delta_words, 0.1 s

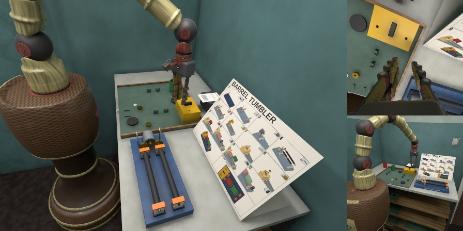R 50 446 688, 0 100 -2, 64 -1 -77, 31. Base. Camera 604, 3 62 78, 100 -4 0

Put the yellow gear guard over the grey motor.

R right 27 up 5 away 45 tipaway 1 cw 13
